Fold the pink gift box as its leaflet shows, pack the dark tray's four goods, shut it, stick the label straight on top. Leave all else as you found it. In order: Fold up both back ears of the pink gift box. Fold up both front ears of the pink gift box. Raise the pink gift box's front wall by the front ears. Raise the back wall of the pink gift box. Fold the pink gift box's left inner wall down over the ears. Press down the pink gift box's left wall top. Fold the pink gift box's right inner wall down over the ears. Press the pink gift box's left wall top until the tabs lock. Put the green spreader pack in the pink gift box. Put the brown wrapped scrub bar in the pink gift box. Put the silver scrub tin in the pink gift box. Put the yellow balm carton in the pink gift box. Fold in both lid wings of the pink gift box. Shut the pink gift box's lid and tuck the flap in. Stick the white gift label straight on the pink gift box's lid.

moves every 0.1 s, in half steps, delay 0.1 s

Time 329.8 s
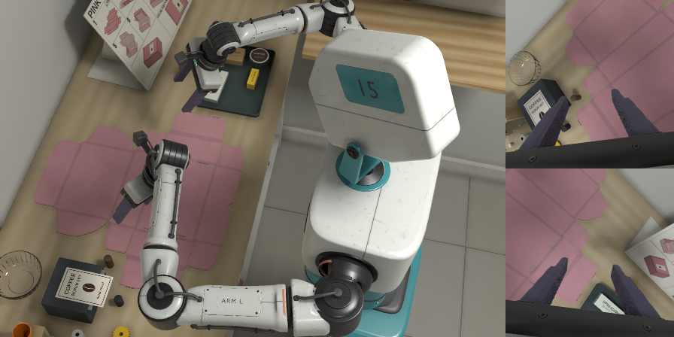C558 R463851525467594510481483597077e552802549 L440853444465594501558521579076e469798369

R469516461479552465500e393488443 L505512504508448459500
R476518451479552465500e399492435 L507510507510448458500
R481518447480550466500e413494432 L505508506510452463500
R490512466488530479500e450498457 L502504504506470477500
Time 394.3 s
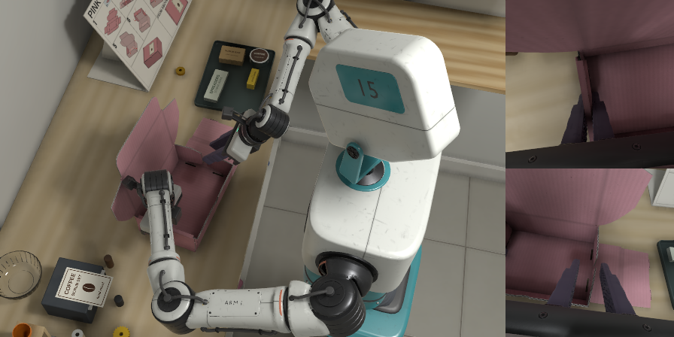C558 R483868495446581521536500593036e547793547 L457891445499600500537501593009e473817372

R490520507501502498500 L485488507510500524500
R489520502 L483490507514500532500
R489520502 L481490509516500536500
R489520505 L481490509516500536500
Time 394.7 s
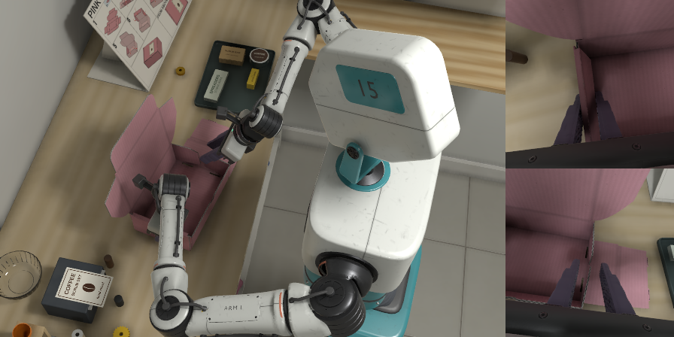C558 R481874497447582521537500593036e547795547 L453889447475596509537501593020e473817365

R491520506 L481488509516500536500
R489520505 L480488508515500538500
R489520505 L480490508515500538500e503510485
R489520505 L480490508515500538500e504512491
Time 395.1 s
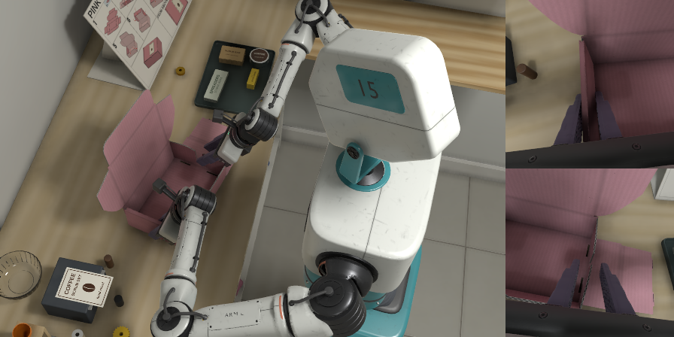C558 R478878498447582522537500593036e547798547 L449886448449584520537500593020e474819361

R489520505 L481488509515500538500
R489520505e494506495 L480488508515500538500
R489520505e492504494 L480490508515500538500
R490518503e494506495 L481488509514500535500
